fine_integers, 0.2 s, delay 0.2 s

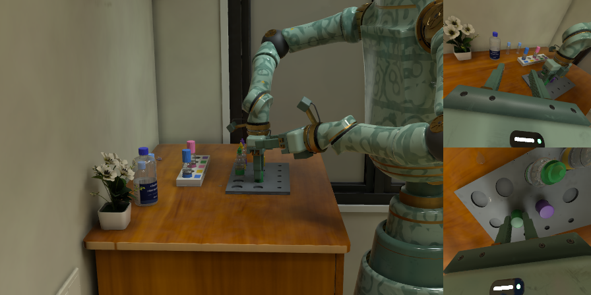R 425 -167 35, -1 0 -100, -35 -94 0, 24. L 440 72 189, 70 -69 -21, -70 -71 0, 52. Base. Camera 666 1384 520, -8 -96 -25, -100 9 -2
42510,-16746,3476,30903,-5570,-136,2368,43985,7214,18948,19702,-8109,15987,5244,0,0,0

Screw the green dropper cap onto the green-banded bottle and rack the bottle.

42590,-16862,4213,30902,-5569,-144,1368,43993,7214,18947,19702,-8109,15986,5244,-5,-6,1
